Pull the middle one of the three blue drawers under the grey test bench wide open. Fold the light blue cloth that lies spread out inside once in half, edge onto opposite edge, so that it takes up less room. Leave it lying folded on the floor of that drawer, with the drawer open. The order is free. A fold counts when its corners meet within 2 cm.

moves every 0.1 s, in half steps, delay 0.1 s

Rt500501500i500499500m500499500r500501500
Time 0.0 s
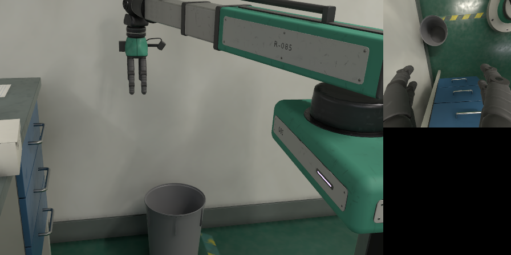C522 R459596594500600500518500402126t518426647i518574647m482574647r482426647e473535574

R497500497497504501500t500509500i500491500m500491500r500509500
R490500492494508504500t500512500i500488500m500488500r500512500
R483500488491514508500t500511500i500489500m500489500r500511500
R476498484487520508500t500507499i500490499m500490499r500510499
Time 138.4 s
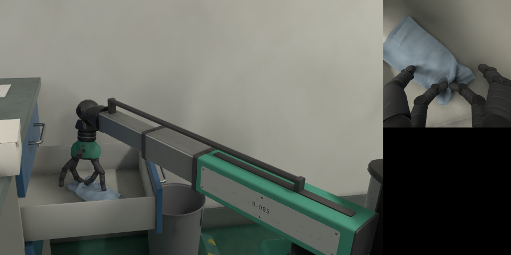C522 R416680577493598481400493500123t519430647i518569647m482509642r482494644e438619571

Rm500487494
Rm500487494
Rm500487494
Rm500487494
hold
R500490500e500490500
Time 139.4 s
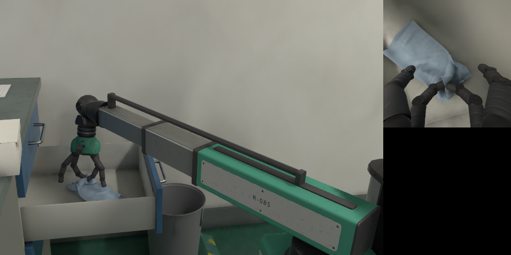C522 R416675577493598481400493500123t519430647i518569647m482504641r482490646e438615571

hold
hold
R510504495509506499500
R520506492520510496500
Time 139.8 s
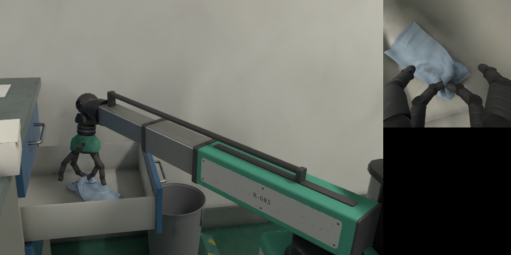C522 R416674577493598482400493500123t519430647i518569647m482504641r482490646e438614571

R525506489527512494500
R524504491529514495500
R526500492528516492500
R525498489528516492500
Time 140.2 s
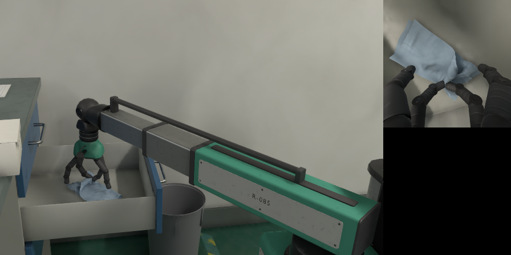C522 R422675575496600502401496509123t519430647i518569647m482504641r482490646e442614559

R522494491526514492500
R522492492522512492500
R512496496514506496500
R503498499505502497500
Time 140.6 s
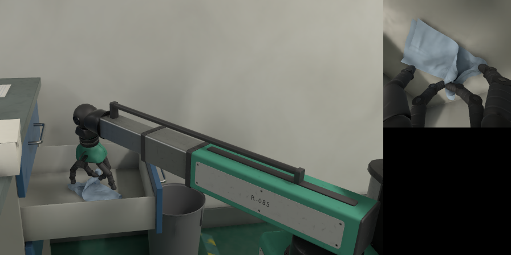C522 R427674574503598520402499519123t519430647i518569647m482504641r482490646e444614547

hold
R500500500
hold
hold
hold
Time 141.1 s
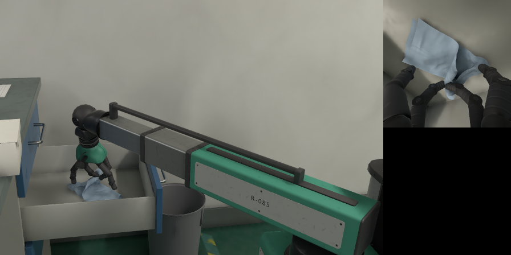C522 R427674574504598521402500519123t519430647i518569647m482504641r482490646e444614545

R507504498492504499500
R516506495485508499500
R523506495482510498500
R523504493480510497500
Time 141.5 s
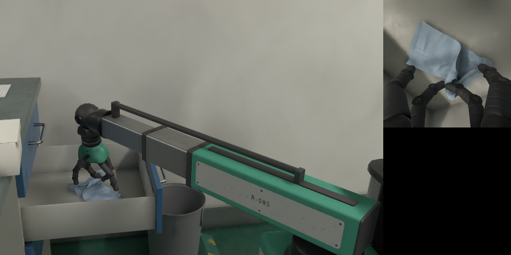C522 R429675573505599513403502523123t519430647i518569647m482504641r482490646e445614548

R521504494479510499500
R518502496481510500500
R511500497
R504498499496502499500
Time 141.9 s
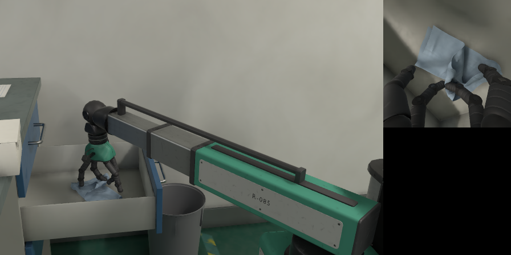C522 R434675571506600499405506529123t519430647i518569647m482503641r482489646e448614555

hold
hold
hold
R498502499
R498508499e501508498
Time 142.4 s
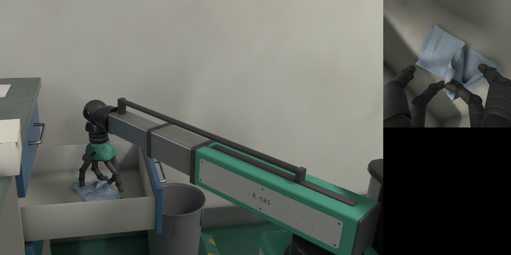C522 R434675571507600498405507530123t519430647i518569647m482503641r482489646e448614555

R500516500e500516500
R500518500e502518501
R500512500e500512500
hold
